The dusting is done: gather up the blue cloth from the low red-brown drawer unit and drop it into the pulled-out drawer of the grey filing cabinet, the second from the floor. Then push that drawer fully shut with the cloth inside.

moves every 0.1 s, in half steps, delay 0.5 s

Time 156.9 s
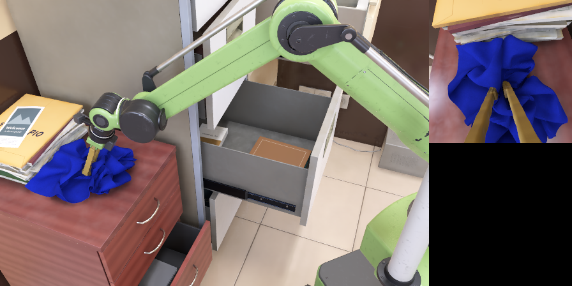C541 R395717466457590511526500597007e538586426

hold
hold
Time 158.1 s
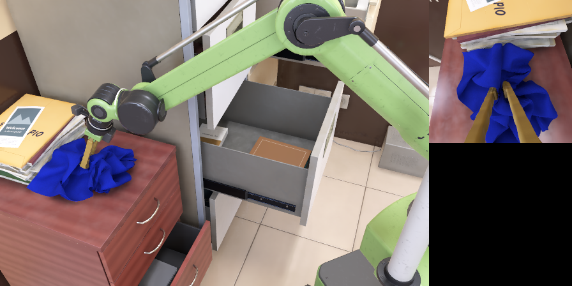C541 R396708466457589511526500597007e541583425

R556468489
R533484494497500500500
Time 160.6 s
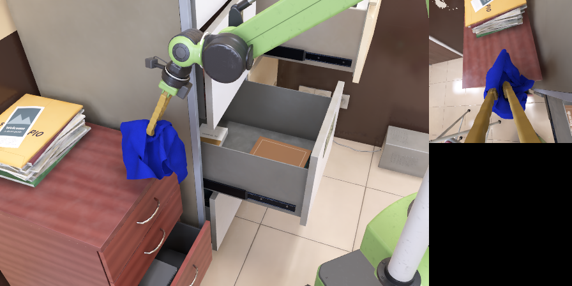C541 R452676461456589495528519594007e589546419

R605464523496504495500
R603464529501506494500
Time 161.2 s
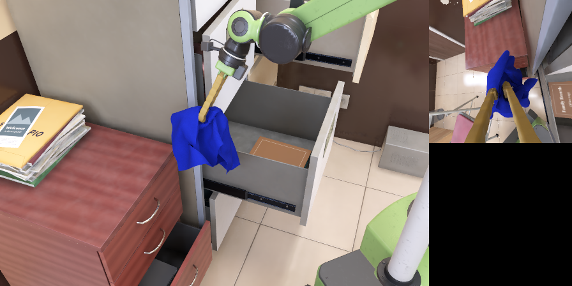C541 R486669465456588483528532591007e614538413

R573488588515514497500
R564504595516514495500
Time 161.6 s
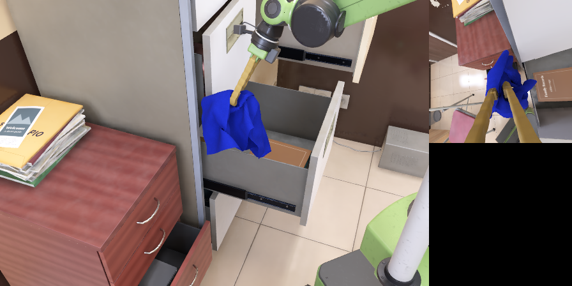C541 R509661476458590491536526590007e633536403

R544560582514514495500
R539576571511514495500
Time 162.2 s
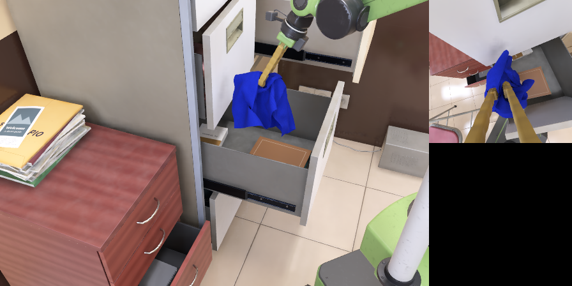C541 R526667501460591508548513587007e633536403

R527600537504508492500
R524600537503508493500
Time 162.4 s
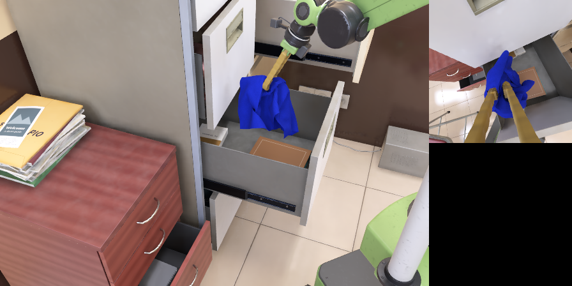C541 R530676508462592512552510585007e629536409

R523600535504508495500
R523598532504508495500
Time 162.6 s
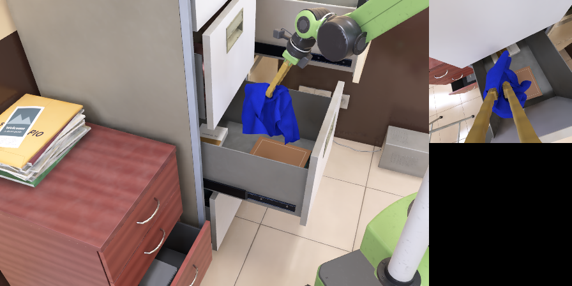C541 R534689515463592517555507583007e620538421

R521590529501506494500
R516570523501506494500
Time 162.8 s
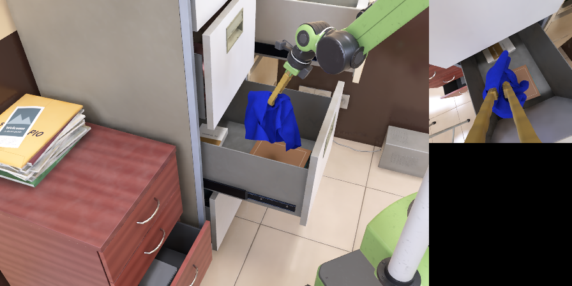C541 R536697518465592519557505582007e617540425

R513548515502504496540
R506522505500502497540
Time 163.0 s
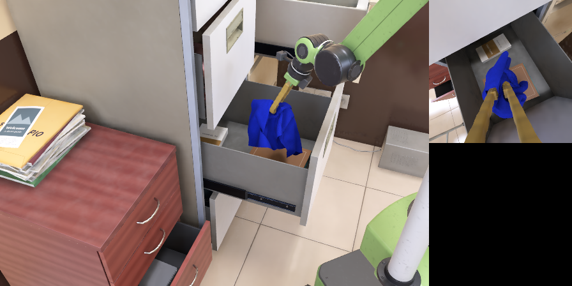C541 R538708522467592521560503580007e610543436

R502504503499502498540
R499496498499500498540
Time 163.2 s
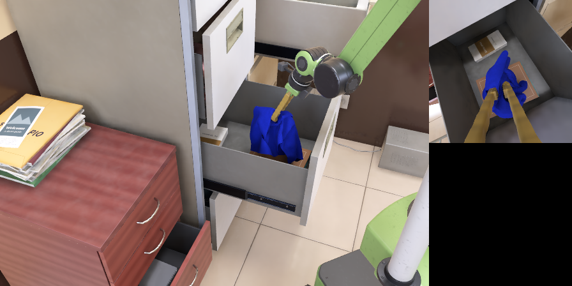C541 R541718525469592523562502579007e604548446

R500496497500500500540
R500498497500500500533
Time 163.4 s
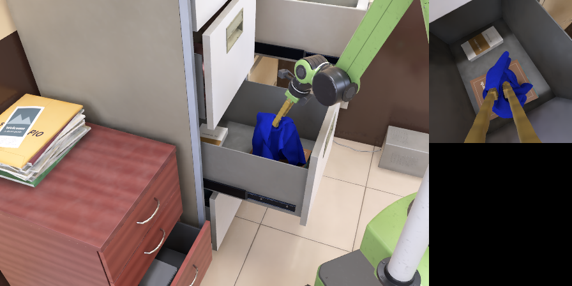C541 R542726528470593524563500578007e600553454

hold
R500498500
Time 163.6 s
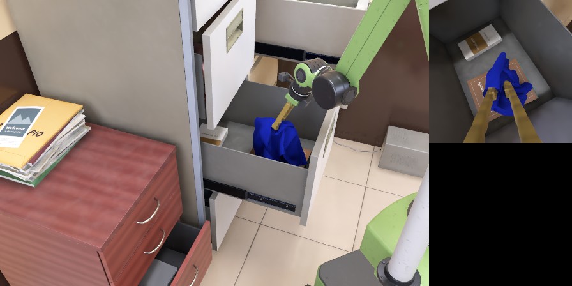C541 R543728529471593524564500577021e598555457

hold
hold
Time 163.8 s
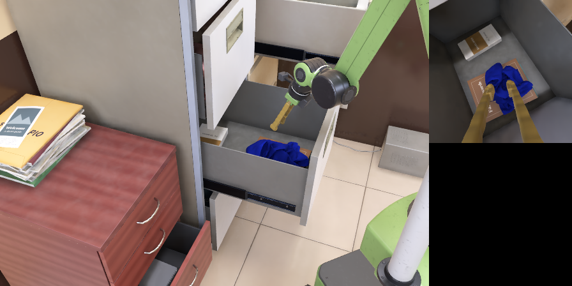C541 R543727529471593523563500577034e598555457

hold
hold
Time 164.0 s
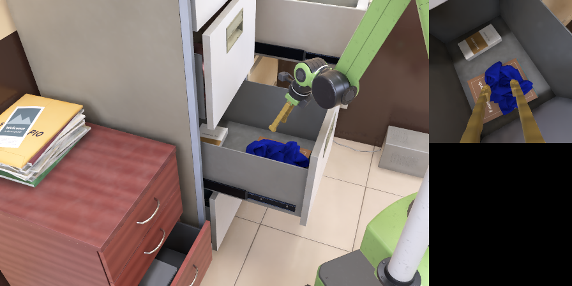C541 R543727528471593523563500577052e598555457

hold
hold
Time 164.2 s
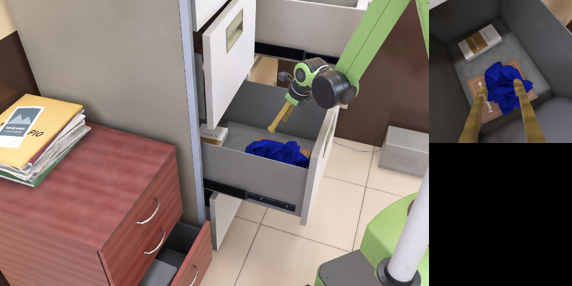C541 R543727528471593523563500577062e598555457

R508474497
R520448493503498500500
R539426489
R556420489504496499469
R573420492506496498500
R583428495507494500460
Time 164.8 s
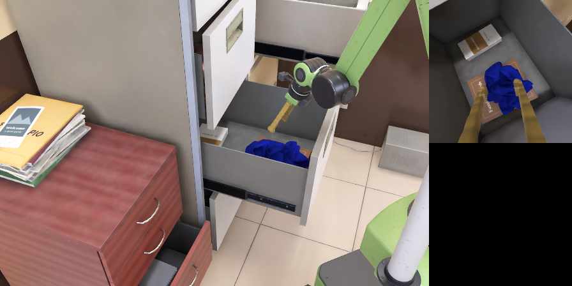C541 R543727529471593523563500577062e598555457

R590434499506492498460
R596438500506492498460
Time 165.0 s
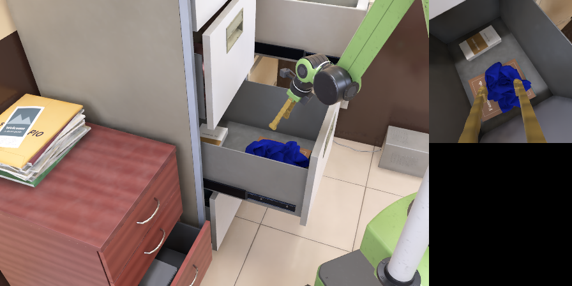C541 R545722528471593524563500578062e602552452

R598446499505492496460
R602456498505492496460
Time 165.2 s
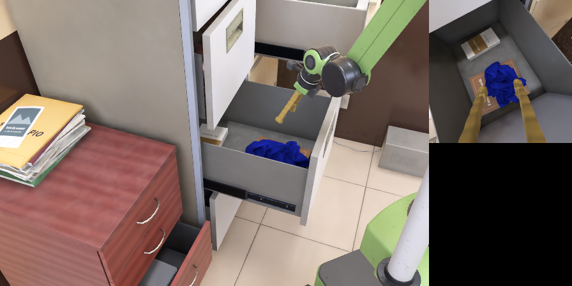C541 R550714527471593524562499578062e609546444

R606474497502492496500
R609494498502490496500
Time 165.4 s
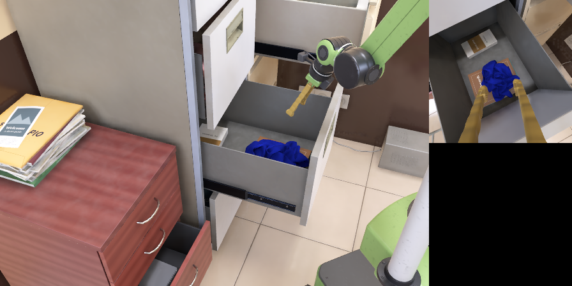C541 R559707526471592525560497580057e617542436

R606520503499488496500
R596544507498488497500
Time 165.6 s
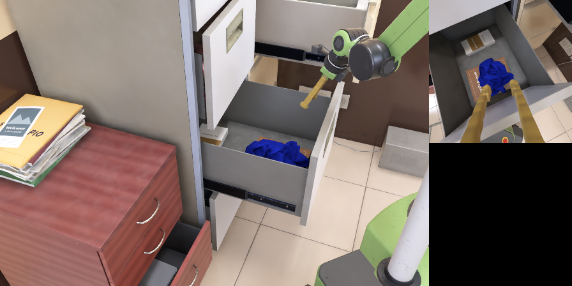C541 R571699526470592526557495582036e626538423

R572568514496488498500
R550582518497488500500
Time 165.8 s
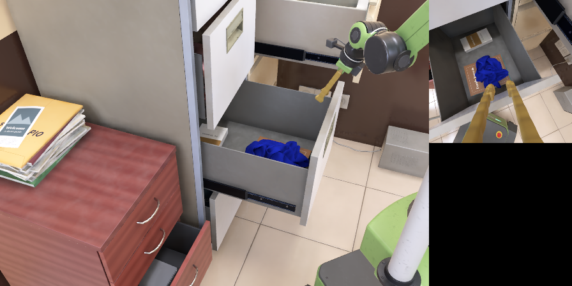C541 R579696526470592526555494583023e629537420

R525586524497488502500
R508584524496490505500
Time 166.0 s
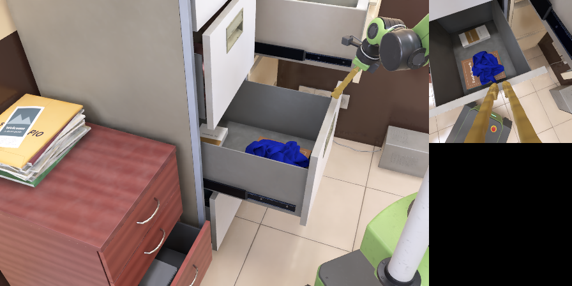C541 R590695525470592525552494585005e631537417

R493574525495490506500
R486556522496492505500
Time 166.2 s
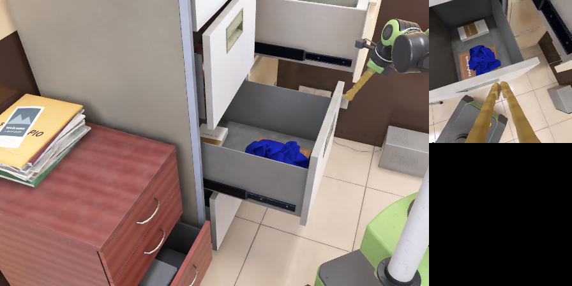C541 R600699526469592523548494588000e632538423

R488534514498494504500
R494512505
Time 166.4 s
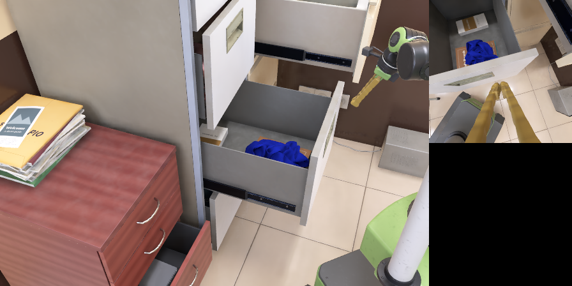C541 R606707528467592521544495590000e633541436

hold
hold
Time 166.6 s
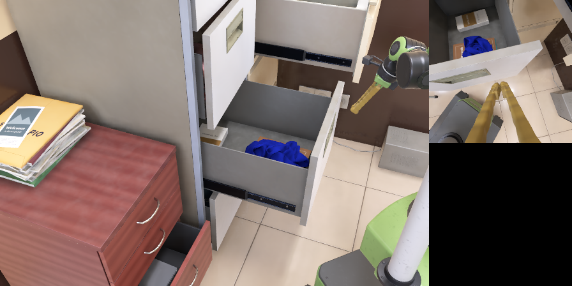C541 R607716531464591519540497592000e634546450

hold
R486500505
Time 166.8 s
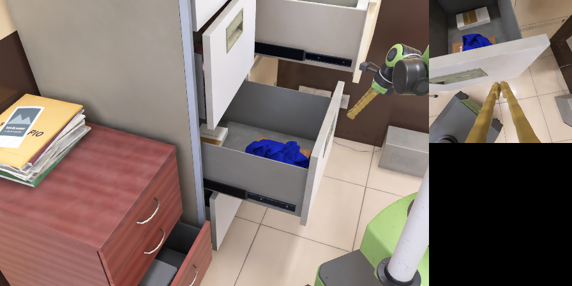C541 R605724534461591516537499593000e633552463

R471500511
R462500515499502498500
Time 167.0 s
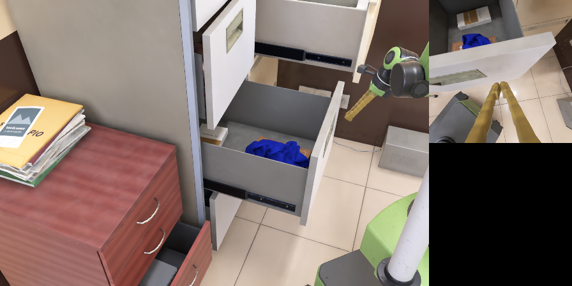C541 R604725534460590516536500593000e633553463

R459498515
R450498519501500504500
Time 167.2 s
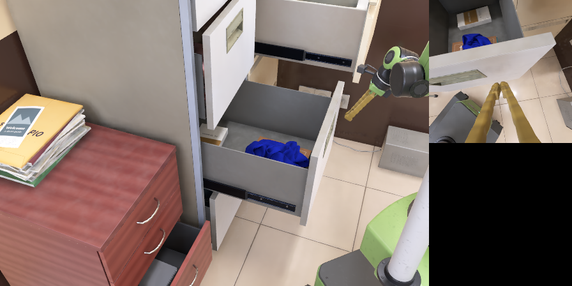C541 R604725534460591516536500593000e633552463

R438498523503500508500
R419496531503500508500
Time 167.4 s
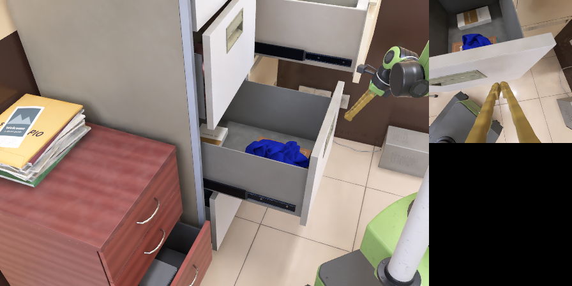C541 R602725535461591516536500593000e632553464

R407496535504500509500
R399496538505498511500
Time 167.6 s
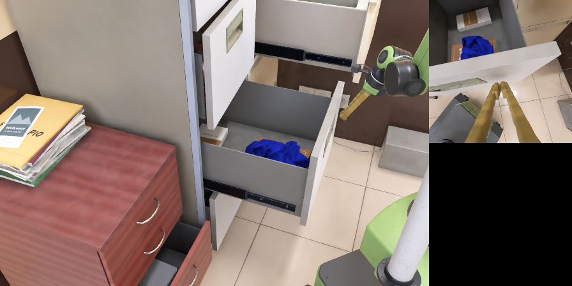C541 R598725537461591515537500593000e629553464

R398496537504498512500
R398496537504500512500
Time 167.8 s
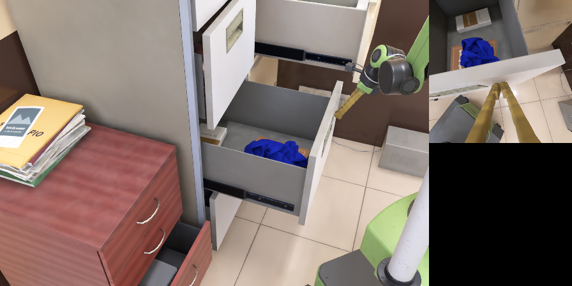C541 R595725538461591515537500593000e628554465

R398496537505500511500
R398496537505500511500
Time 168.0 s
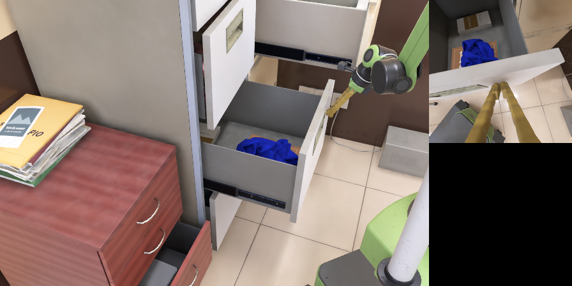C541 R587725541459590516537500593000e625555466

R399496538504500512500
R398496537504500512500
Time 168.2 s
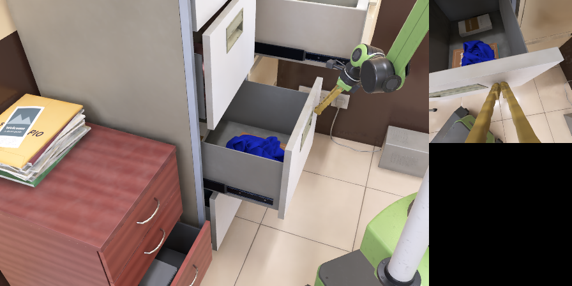C541 R575725546455588518537500593000e619557469

R401496537505500511500
R406496534505498511500
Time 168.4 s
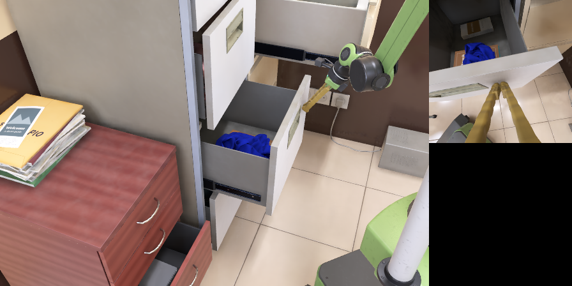C541 R564725550452586519537500593000e614559471

R415496532504498509500
R427496526503500508500
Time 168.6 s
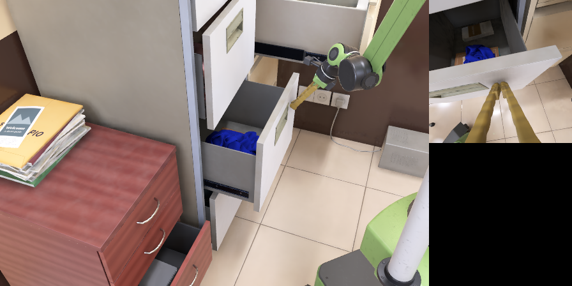C541 R554725554449584520537500593000e610561473

R439496522503500508500
R450496516
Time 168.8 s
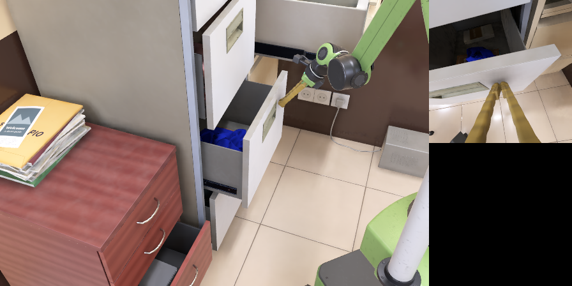C541 R544725558447582521537500593000e606564474

R459498515
R465498513
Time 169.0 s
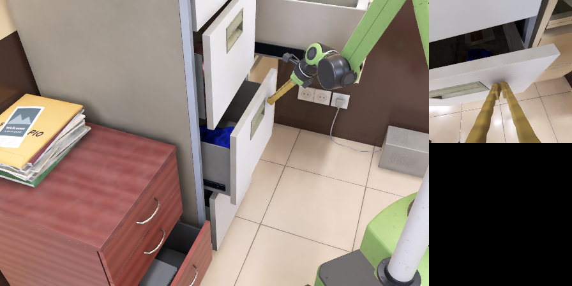C541 R537725561445580522537500593000e604565475

R473498510
R484498505501500502500
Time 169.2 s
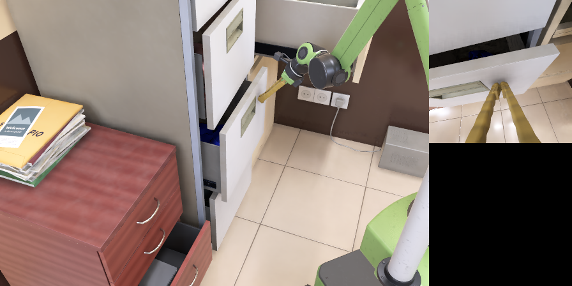C541 R529725564443579523537500593000e601567476

hold
R497498500
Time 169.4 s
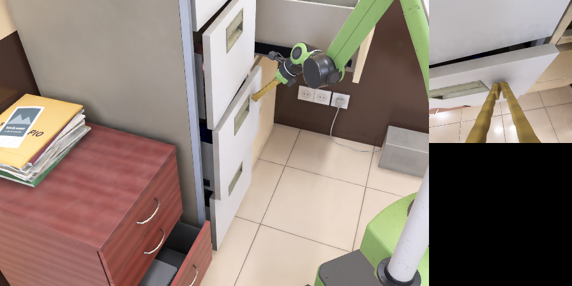C541 R523725566441578523537500593000e598569477

hold
hold
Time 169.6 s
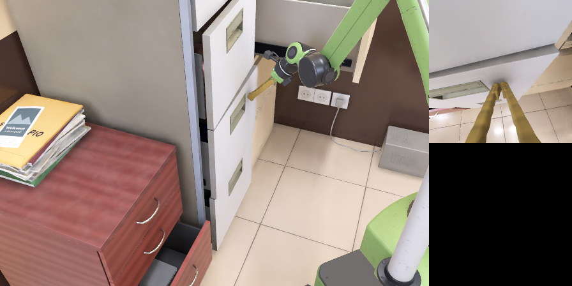C541 R521725567441578523537500593000e597570478

R493498500
R490498503
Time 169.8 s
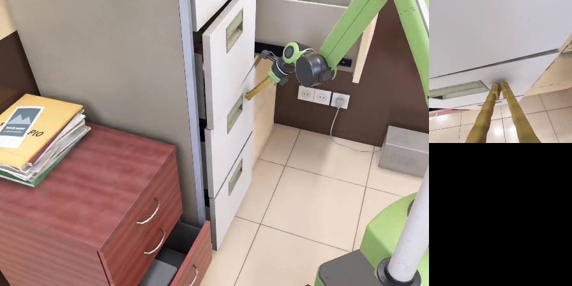C541 R519725568441577524537500593000e596570478

R488498504
R488498504
R488498504
R490498503
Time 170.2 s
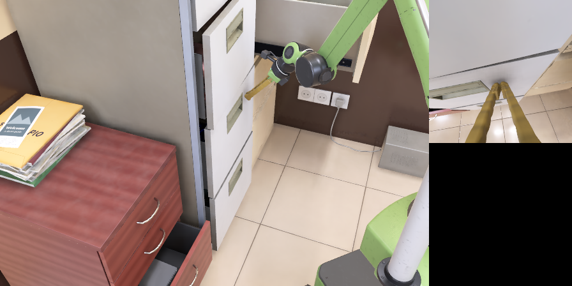C541 R519725568441577524537500593000e596570478

R490498503
R490498503
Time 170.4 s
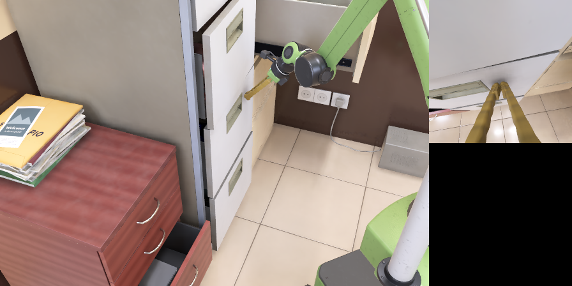C541 R518725569441577524537500593000e595570478

R490498503
R491498501
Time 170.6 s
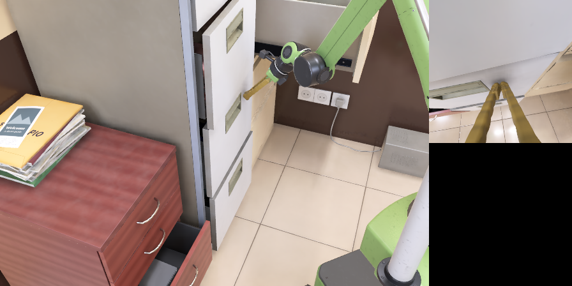C541 R518725569441577524537500593000e595571478

R491498501
R491498501
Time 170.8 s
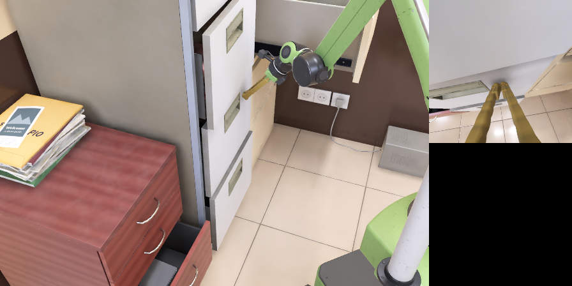C541 R517725569441577524537500593000e595571478

R491498501
R491498501
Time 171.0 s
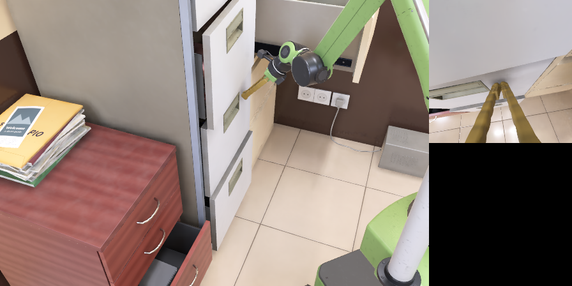C541 R516725570441577524537500593000e594571478

R491498501
R491498501
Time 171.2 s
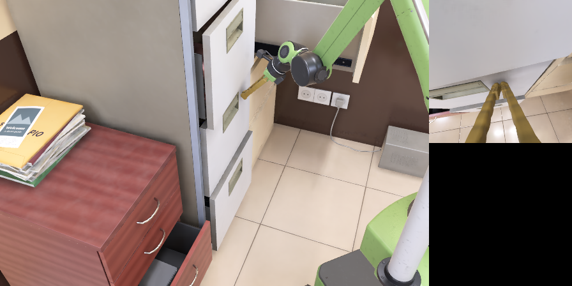C541 R515725570441577524537500593000e594571478

R491496501
R491496501
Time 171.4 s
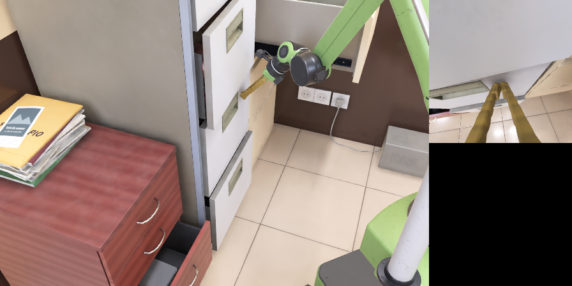C541 R515725570441577524537500593000e594571478

R491496501
R488496504
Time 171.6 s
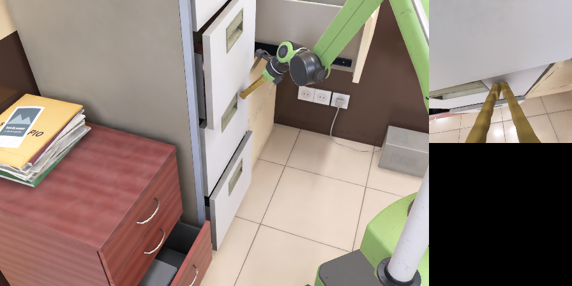C541 R514725570441577524537500593000e594572478

R485496503
R484496505
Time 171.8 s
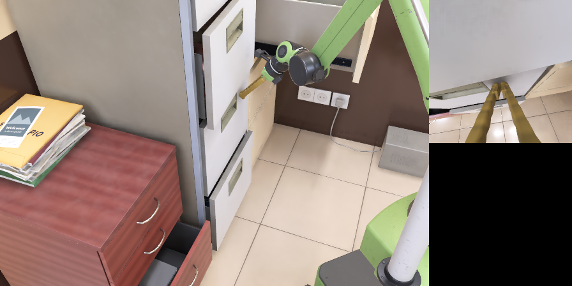C541 R514725570441577524537500593000e594572478

R482496506
R499498498501500502500
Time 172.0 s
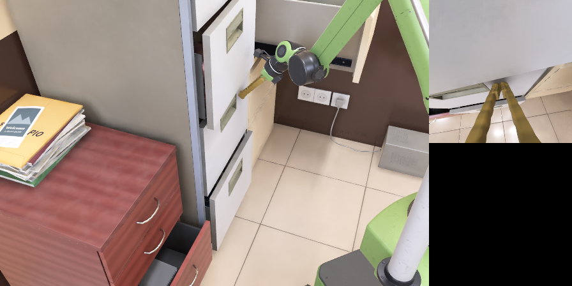C541 R513725570441578523537500593000e593572478

hold
hold
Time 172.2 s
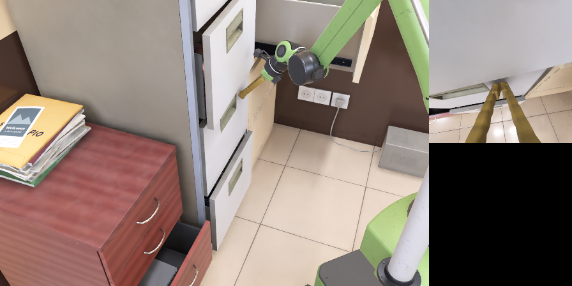C541 R513725570442578523537500593000e593572478

hold
hold
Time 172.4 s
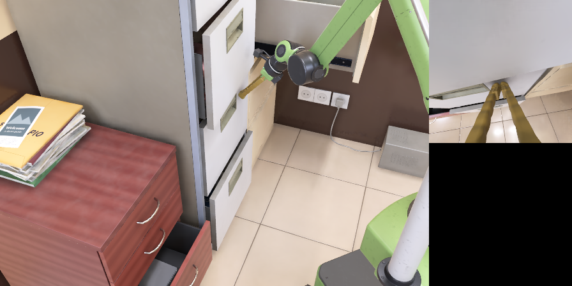C541 R513725570442578523537500593000e593572478

hold
R524494492501500502500
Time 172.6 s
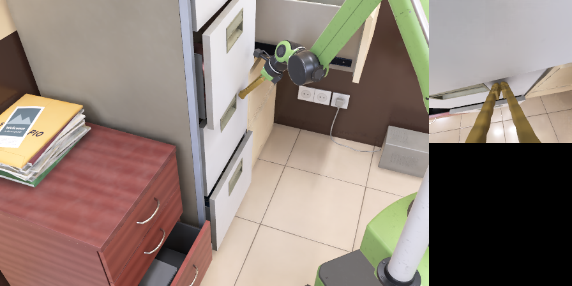C541 R513725570441578524537500593000e593572478

R550488481500500500540
R575476471496500495540
R585466468495498489540
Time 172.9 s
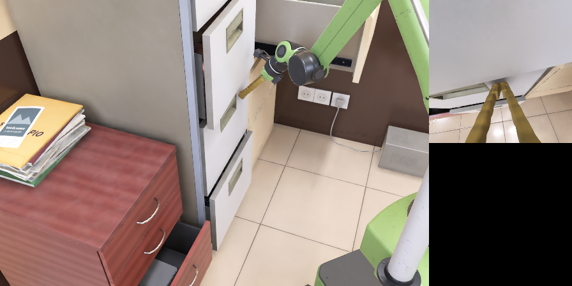C541 R513725570441578524537500593000e593572478

R590456467493498483540
R583454467492500479540
